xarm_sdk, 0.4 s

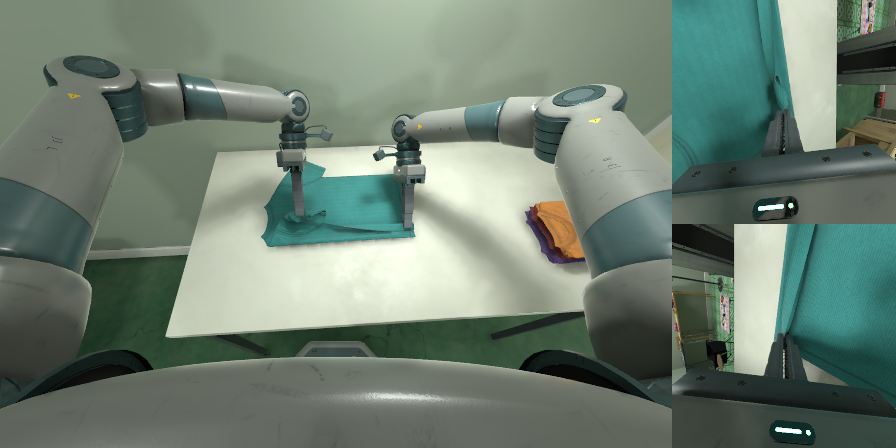R 516 -206 24, -70 -5 -71, 71 5 -70, 4. L 525 100 74, -59 -3 -81, -81 -5 59, 3. Base. Head 0 57. Camera 127 0 633, 54 0 -84, 0 -100 0
right.set_servo_cartesian([515.7, -206.2, 23.5, -135.5, 0.0, 93.8])
right.set_gripper_position(25)
left.set_servo_cartesian([525.4, 99.7, 73.6, 144.1, 0.3, -87.0])
left.set_gripper_position(22)
base.move(0.0, 0.0, 0.0)
head.move(0.0, 57.3)

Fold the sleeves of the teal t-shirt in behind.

right.set_servo_cartesian([515.4, -206.2, 23.3, -135.4, 0.0, 93.8])
right.set_gripper_position(0)
left.set_servo_cartesian([546.9, 101.3, 41.1, 137.4, 0.4, -86.9])
left.set_gripper_position(0)
